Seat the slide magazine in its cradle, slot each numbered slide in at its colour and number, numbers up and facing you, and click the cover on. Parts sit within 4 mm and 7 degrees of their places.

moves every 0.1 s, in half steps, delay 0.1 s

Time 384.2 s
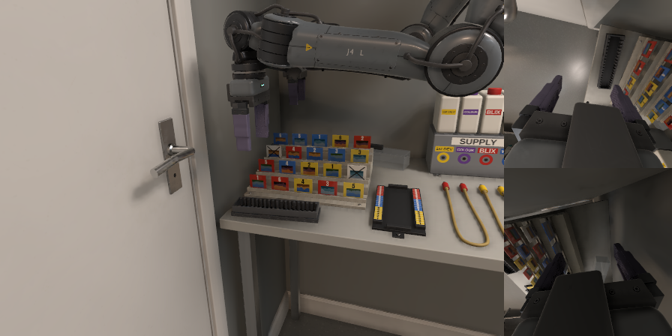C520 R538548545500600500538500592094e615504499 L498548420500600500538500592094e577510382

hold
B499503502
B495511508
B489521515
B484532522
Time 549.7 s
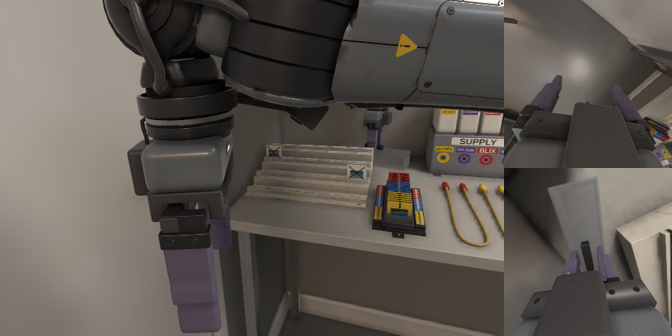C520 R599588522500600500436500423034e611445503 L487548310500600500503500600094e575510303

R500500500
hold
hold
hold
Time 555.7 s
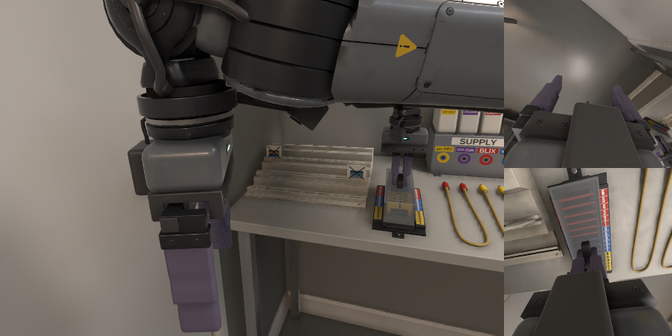C520 R585584437500600500593500462013e594463496 L487548310500600500503500600094e575510303

R498526501
R498528501
R498526501
R498516501
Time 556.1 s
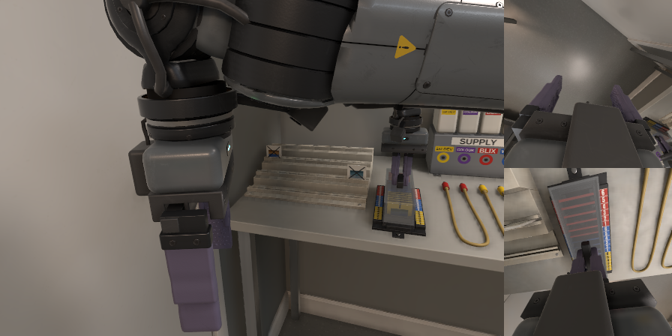C520 R585584437500600500593500462013e594464495 L487548311500600500503500600094e575510303

R498506501
R498498501
R498492501
hold
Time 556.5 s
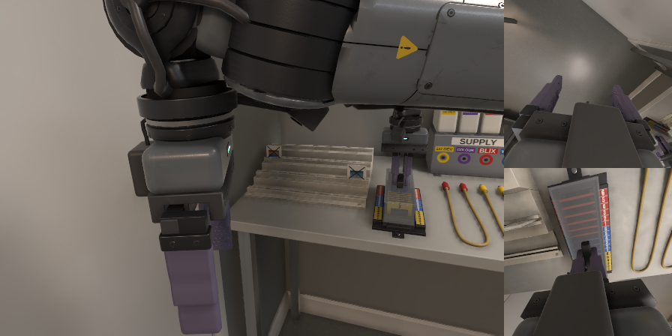C520 R585584437500600500593500462013e595463496 L487548310500600500503500600094e575510303

R498494501
hold
hold
hold
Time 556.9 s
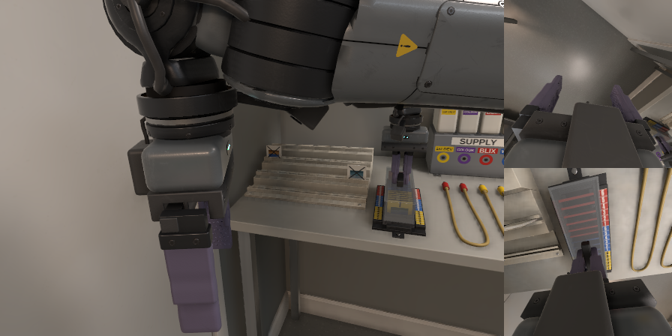C520 R585583437500600500593500462013e595463496 L487548310500600500503500600094e575510303

hold
hold
R498500501
R498504501501500502527
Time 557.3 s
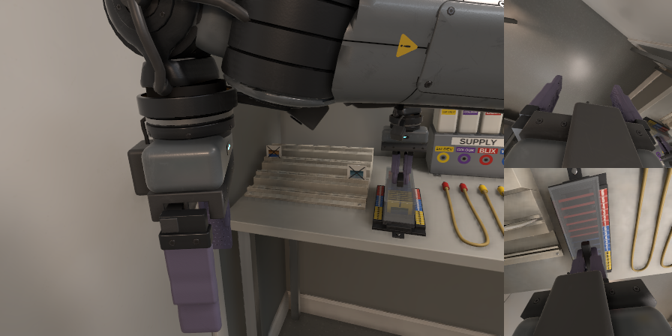C520 R585583437500600500593500462013e595463496 L487548310500600500503500600094e575510303

R498504501
hold
hold
hold
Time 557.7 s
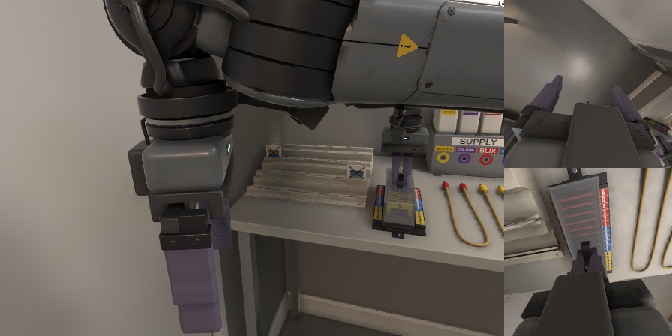C520 R585584436500600500593500462013e595463496 L487548310500600500503500600094e575510303

hold
hold
hold
hold
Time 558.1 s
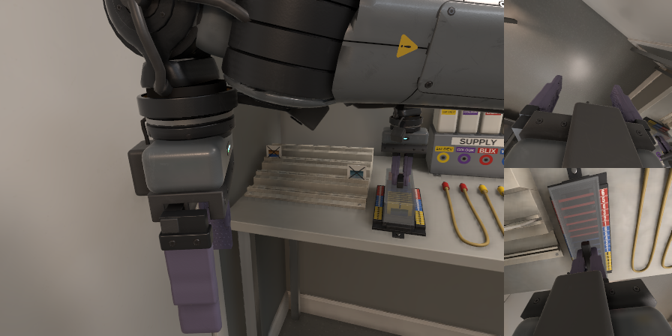C520 R584584437500600500593500462017e595463496 L487548310500600500503500600094e575510303

R502500499500500500500
hold
hold
R500498500
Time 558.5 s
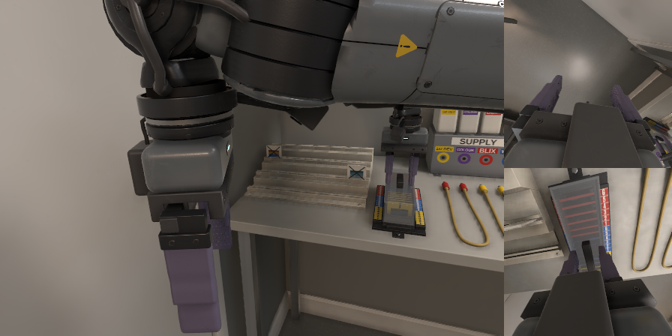C520 R584584437499600500592500462040e595463496 L487548310500600500503500600094e575510303

R500490500
R500480500
R498462501
R497446499500500500520
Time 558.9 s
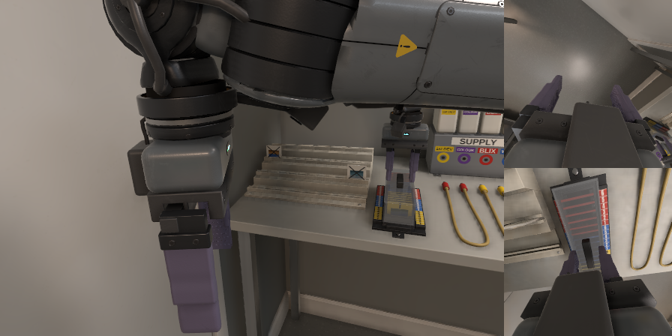C520 R584580436499600500593500462040e595462496 L487548310500600500503500600094e575510303

R490436495
R483434489
R477440485
R474450482
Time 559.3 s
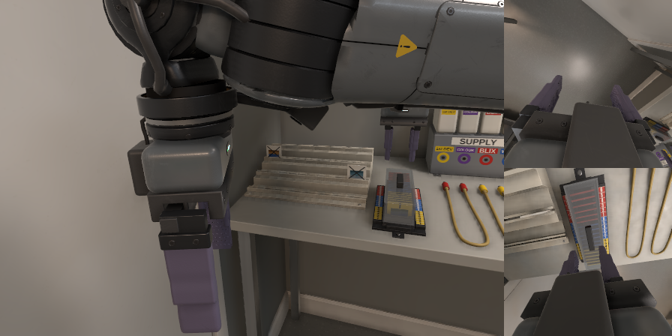C520 R582566435499600500593501462048e597456499 L487548310500600500503500600094e575510303

R477466485
R486482490
R494492496
hold
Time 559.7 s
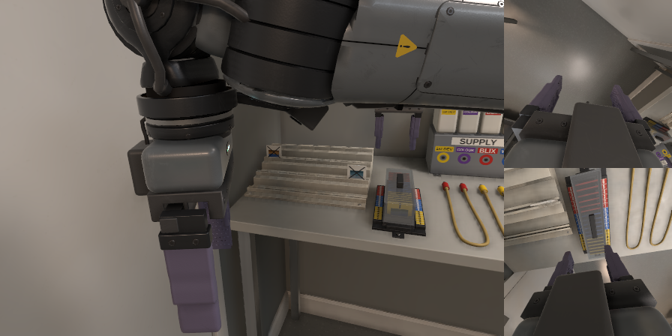C520 R578559432499600500593501462060e594455498 L487548310500600500503500600094e575510303

hold
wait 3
R499502498
hold
hold
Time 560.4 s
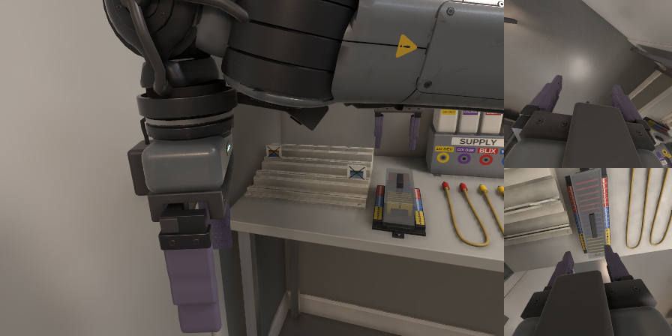C520 R577559432499600500593500462060e593455498 L487548310500600500503500600094e575510303

hold
hold
hold
hold
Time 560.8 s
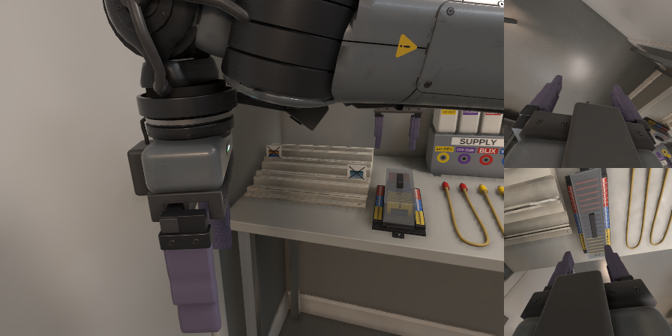C520 R577559432499600500593500462060e593455498 L487548310500600500503500600094e575510303

hold
hold
hold
hold
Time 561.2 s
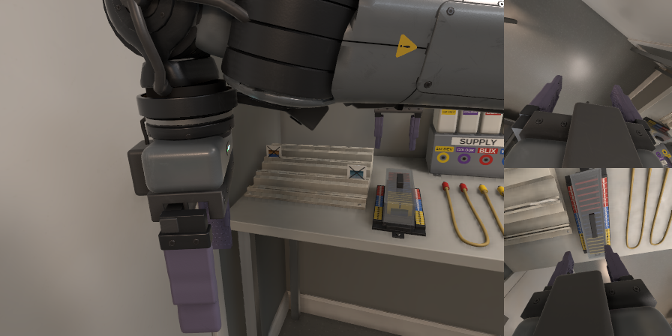C520 R577559432499600500593500462060e593455498 L487548310500600500503500600094e575510303

done
